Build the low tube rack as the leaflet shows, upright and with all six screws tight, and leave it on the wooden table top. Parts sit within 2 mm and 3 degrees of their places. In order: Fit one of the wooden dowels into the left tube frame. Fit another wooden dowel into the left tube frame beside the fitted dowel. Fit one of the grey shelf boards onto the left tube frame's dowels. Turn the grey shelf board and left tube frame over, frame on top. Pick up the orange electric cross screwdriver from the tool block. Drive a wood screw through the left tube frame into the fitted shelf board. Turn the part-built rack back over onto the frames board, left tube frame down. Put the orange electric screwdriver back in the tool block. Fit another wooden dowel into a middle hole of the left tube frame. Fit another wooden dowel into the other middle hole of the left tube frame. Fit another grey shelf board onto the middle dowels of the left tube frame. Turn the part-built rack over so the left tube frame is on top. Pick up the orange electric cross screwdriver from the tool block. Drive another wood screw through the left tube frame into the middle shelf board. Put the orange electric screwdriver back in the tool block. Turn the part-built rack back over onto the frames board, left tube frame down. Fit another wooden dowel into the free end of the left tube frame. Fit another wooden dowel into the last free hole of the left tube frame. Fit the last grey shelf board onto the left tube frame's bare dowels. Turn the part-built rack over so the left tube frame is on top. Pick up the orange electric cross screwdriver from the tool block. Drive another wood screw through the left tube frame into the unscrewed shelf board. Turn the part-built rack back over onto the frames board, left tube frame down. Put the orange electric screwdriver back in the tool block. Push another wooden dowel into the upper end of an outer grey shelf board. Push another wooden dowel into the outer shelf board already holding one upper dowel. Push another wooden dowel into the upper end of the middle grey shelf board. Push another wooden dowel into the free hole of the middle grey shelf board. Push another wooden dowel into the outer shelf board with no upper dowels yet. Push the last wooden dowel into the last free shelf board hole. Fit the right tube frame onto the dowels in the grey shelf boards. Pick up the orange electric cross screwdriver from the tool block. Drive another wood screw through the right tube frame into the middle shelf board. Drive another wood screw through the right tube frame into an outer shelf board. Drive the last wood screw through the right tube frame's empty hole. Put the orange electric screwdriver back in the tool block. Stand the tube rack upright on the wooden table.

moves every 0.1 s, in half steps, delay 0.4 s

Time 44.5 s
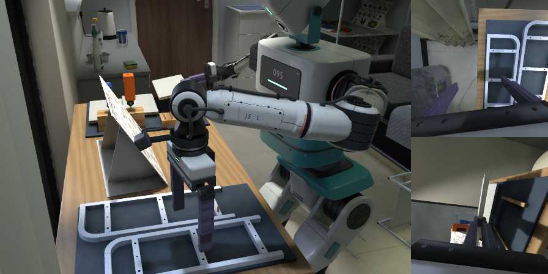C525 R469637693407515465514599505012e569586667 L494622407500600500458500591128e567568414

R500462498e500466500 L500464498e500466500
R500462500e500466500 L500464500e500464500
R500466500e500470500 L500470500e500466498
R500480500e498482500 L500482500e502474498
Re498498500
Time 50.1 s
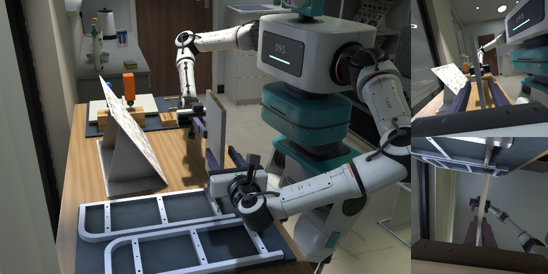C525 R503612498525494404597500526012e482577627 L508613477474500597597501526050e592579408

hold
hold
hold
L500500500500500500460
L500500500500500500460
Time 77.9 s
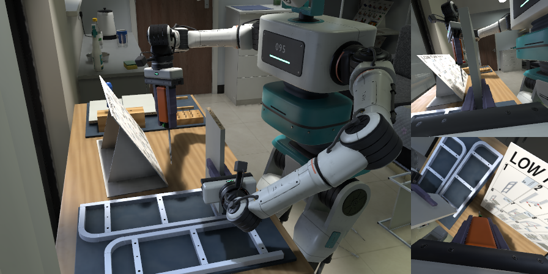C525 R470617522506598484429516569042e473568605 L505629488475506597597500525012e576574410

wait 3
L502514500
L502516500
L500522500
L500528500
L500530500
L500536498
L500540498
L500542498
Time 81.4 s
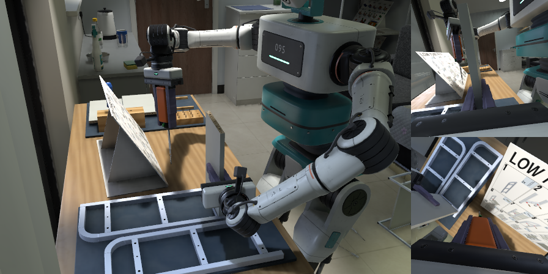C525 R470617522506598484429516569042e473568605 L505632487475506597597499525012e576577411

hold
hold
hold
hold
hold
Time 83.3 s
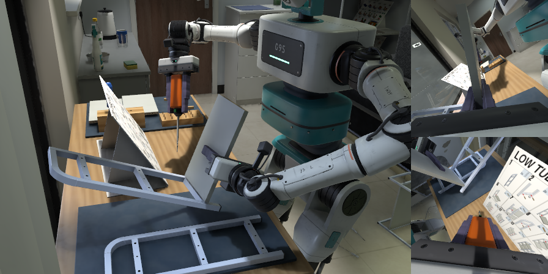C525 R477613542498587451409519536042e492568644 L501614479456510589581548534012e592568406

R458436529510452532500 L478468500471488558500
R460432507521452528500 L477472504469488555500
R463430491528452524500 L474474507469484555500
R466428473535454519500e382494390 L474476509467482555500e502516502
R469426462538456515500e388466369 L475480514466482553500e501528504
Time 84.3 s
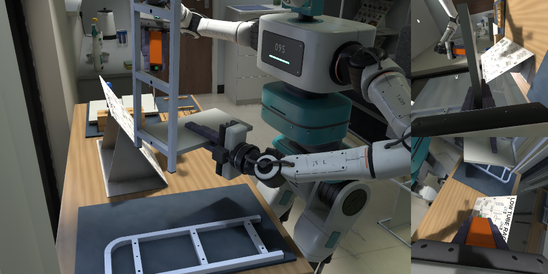C525 R458580552502594465418481446042e486560636 L488599479429495570490599497012e602576407

R487464473519484508500e520430437 L482500521457472533500
R492480488509492506500e512464468 L484504519456472528500
R498492498504498503500 L487510516454470526500
L490518510453470522500
L497524507452472517500
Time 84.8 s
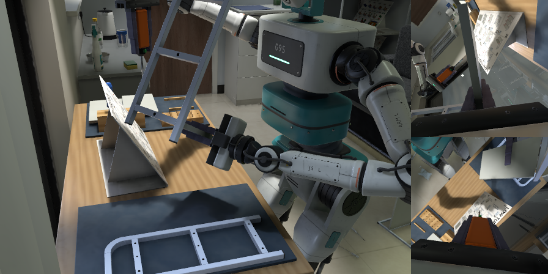C525 R451563538501600497441499419042e478532602 L481599484416493553464580453012e605595413

L505534505453476514500
L514546501453482514500
L525560497456490516500
L532566492464494516500
L528560491478498510500
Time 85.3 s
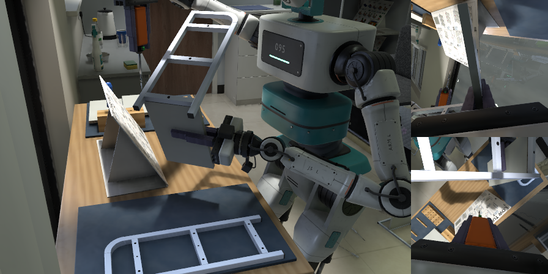C525 R451562537500600500442500418042e480528598 L478605487405497530471538412012e610624437

L520544493491500506500
R500498500 L509528498
L502518500
L500508500
L500504500
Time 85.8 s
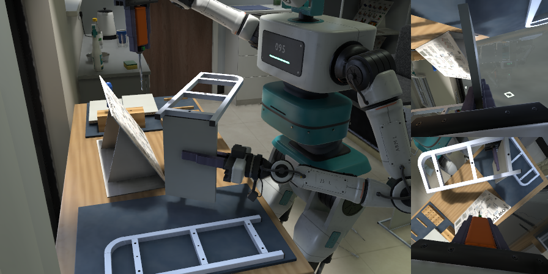C525 R451562537500600500442500418042e480528598 L485622486404493526474498404012e623628449

L500500500
hold
hold
R514488490498496502500e508486501
R529478477497490506500e516472501
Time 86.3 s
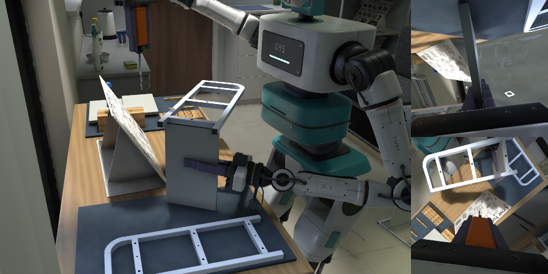C525 R451562537500600500442500418042e480528598 L486626485404493526474498403012e625629452

R549466458494480509500e527454499
R566458443492474511500e536440494
R576458431492468511500e540440483
R580464421492464511500e532454469
R579476415494462509500e523470451
R578490411499462506500e518482436
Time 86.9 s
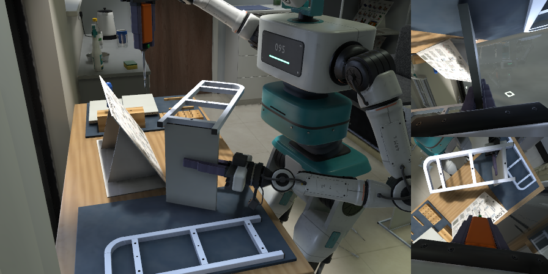C525 R456558532496600497449496414042e483522598 L486626485404492526474498403012e624629452

R572504408504462503500e517490418
R566518407508462501500e519500408
R557530411511462498500e520510402
R547536421511466494500
R531532443507476493500
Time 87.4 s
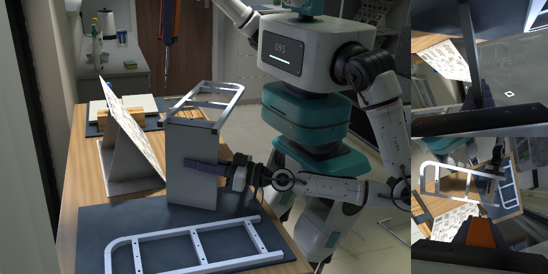C525 R478551510489599490482488402042e491511587 L486626485404493526474498403012e624629452

R517524464503484494500
R507510485500492498500
R503502496
hold
hold
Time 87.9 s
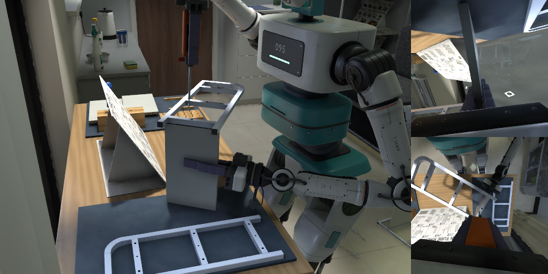C525 R492559488495600497513498401042e497514562 L486626485404492526474498403012e624629452

R500496500
hold
hold
hold
hold
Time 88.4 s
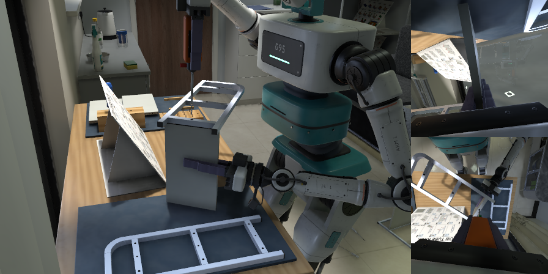C525 R493561486496600497517498401042e497515559 L486626485404492526474498403012e624629452

R502500500
R504504501
R504506503502500502500
R504506503
R502506500
R500508500
R500508500
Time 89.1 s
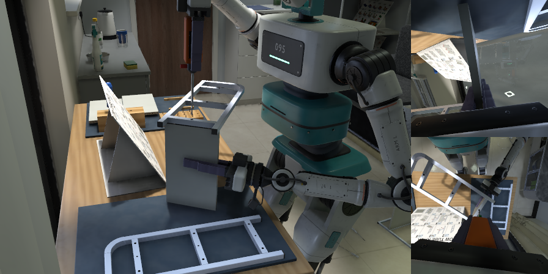C525 R493562486496600497517498401042e497515559 L486626485404492526474498403012e624629452

R502506500
R502504502
R500504502
R500506500
R500508500
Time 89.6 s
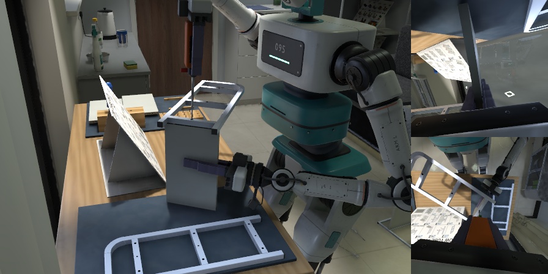C525 R493564486495600498517499401042e496516560 L486626485404492526474498403012e624629452

R500510500
R500508500
R502508500
R502508500
R500508500
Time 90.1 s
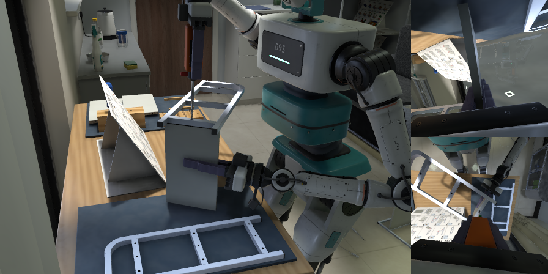C525 R493567486495600498517499401042e495517560 L486626485404492526474498403012e624629452

R500508500
R502506500
R502504500
R502498500 L500498500500500500500
hold
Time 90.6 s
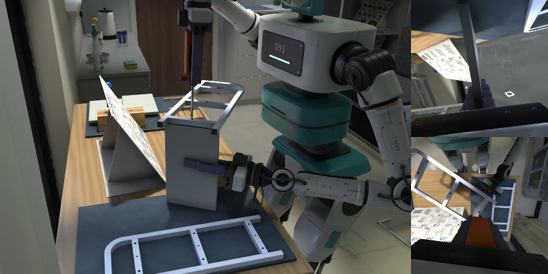C525 R493569485495600498517499401042e494518560 L486627485404493526474498403012e624629452

hold
hold
hold
hold
hold
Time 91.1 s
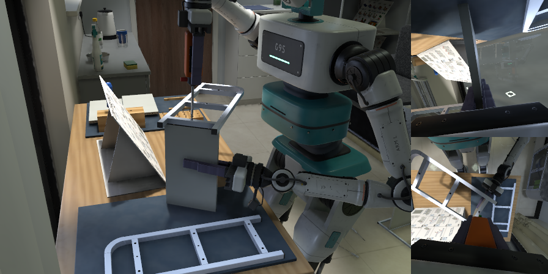C525 R493570486495600498517499401042e494518560 L486627485404493526474496403012e624629452

R500502500
R500508500
R500514500
R502518498
R500524498
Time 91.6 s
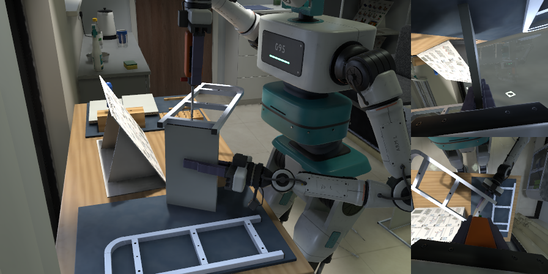C525 R493570486495600498517499401042e494518560 L486627485404493526474496403012e624629452

R500530498
R500534498
R500536498
R498536498
R498538498
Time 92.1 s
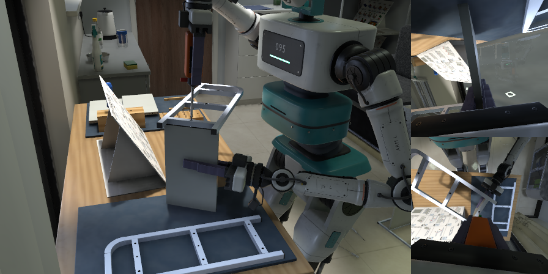C525 R493570486494600498517499401042e493518561 L486627485404494526474496403012e624629452

hold
hold
R499538496
hold
R498538498
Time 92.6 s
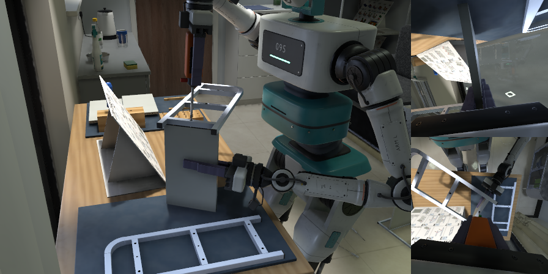C525 R493571486493600498517499401042e493518561 L486627485404493526475496403012e624629452

R498538498
hold
R499538496
R499538496
R498538498
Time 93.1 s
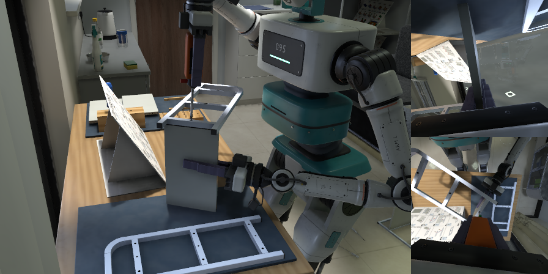C525 R493571486493600498517499402042e493518561 L486627485404493526475496403012e624629452

R498538498
R498540498
hold
hold
hold
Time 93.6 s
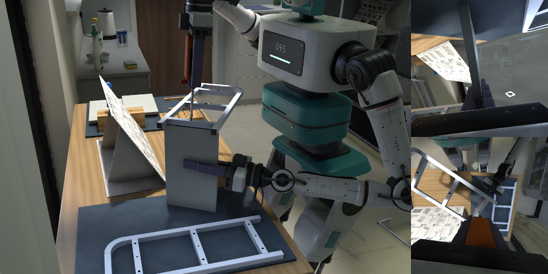C525 R493572486493600498518499402042e493519561 L486627485404493526475496403012e624629452

R499538496
R498538498
R498538498
R498538498
R499538496
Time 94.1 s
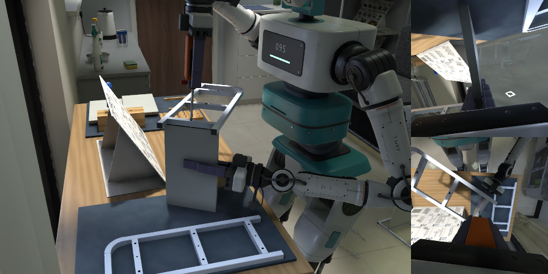C525 R493572486493600498518499402042e493519561 L486627485404493526474496403012e624629452

R499538496
R498538498
R498538498
R498540498
hold
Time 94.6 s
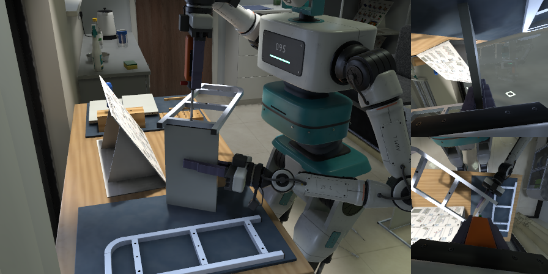C525 R493572486493600498518499402042e493519561 L486627485404493526474496403012e624629452

hold
hold
hold
hold
hold
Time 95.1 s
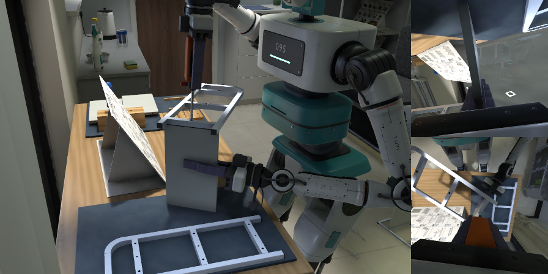C525 R493573486493600498518499402042e492519561 L486627485404493526474496404012e624629452

R498538498
hold
hold
hold
hold
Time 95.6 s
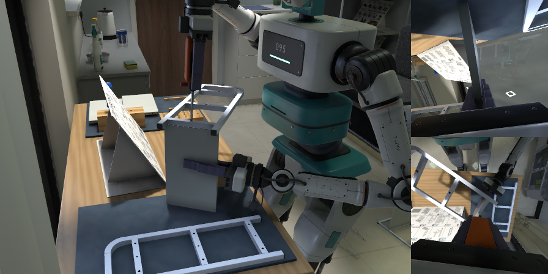C525 R493573486493600498518499402042e492519561 L486627485404493526474496404012e624629452

R498538498
hold
hold
hold
R499532496
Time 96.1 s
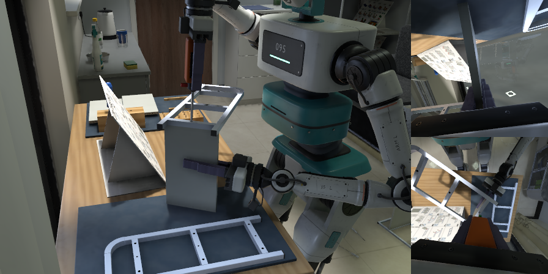C525 R493574486493600498519499402042e492519561 L486627485404493526474496404012e624629452

R498524498
R498508498
R500492500
R499470504 L502498500
R497454516498504500500
R484460540498512500500
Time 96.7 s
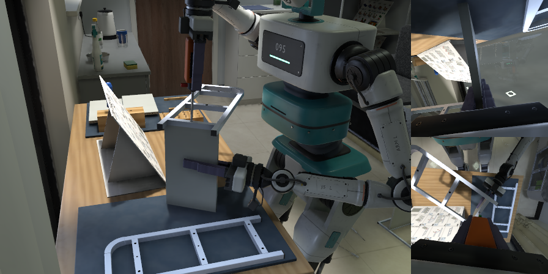C525 R493574486494600498519500402042e492520561 L486627485404493526474496404012e624629452

R470476562500520500500
R460492584500526498500
R453504599500530498500e472500596
R450514607500530498500e475506603
R450518605500530498500e479514600
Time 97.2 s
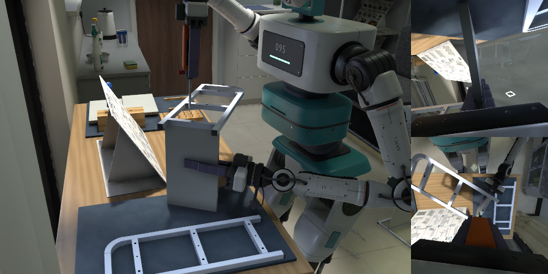C525 R490566492495600498511498401042e492517564 L486627485404493526474496403012e625629452

R450520603500532498500e486518595 L500496500504500501500
R450522603501532496500e493522592 L500490500
R450526603503530496500e498526589 L498480500
R450528603502530498500e502528586 L496474499506500499500
R452530603502532500500e507532585 L494470499519502495500
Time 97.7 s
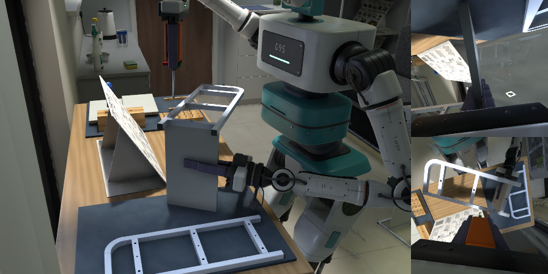C525 R477569519496600498482497402042e485518591 L486627485404493526474496404012e625629452

R453532601502530498500e512534579 L490466498535504488500
R453534599500530498500e515536574 L486464497548506483500
R451536599500530500500e517538570 L486468497557506480500
R453540599502530500500e519538563 L490470498561508481500
R455540597502530498500e520538555 L494472499561510481500
